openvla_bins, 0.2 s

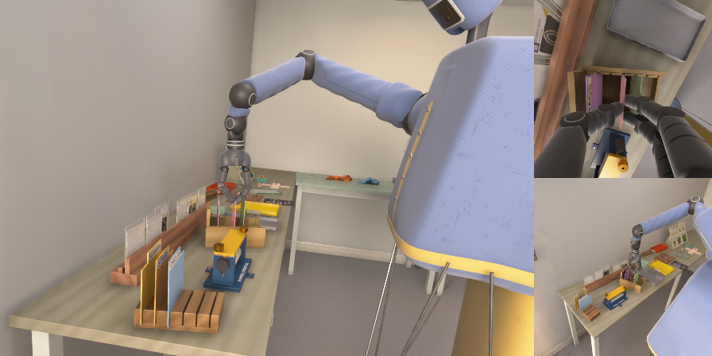R -116 71 1095, -3 98 18, 98 -1 20, 0, tips 0 -10 176, 15 10 178, -15 9 178. Camera 428, 9 -98 -17

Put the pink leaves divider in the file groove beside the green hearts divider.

128 128 128 128 128 128 8 128 122 129 128 133 129 128 133 129
